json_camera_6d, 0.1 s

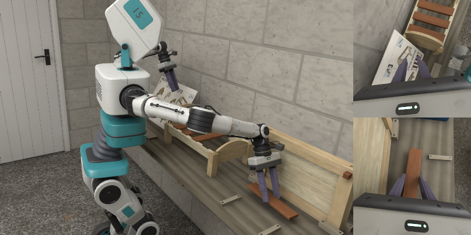R 370 311 1147, 17 98 -4, -88 14 -45, 47. L -8 -169 1736, 33 93 14, -48 30 -82, 34. Base. Camera 731, 4 -93 -36
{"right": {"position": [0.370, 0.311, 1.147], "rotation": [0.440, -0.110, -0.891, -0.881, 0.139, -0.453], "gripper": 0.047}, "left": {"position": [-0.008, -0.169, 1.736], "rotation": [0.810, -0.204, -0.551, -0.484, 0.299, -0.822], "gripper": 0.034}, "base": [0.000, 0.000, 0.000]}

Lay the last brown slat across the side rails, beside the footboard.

{"right": {"position": [0.357, 0.266, 1.144], "rotation": [0.473, -0.113, -0.874, -0.861, 0.149, -0.486], "gripper": 0.037}, "left": {"position": [-0.008, -0.169, 1.736], "rotation": [0.809, -0.204, -0.551, -0.484, 0.299, -0.822], "gripper": 0.034}, "base": [0.000, 0.000, 0.000]}
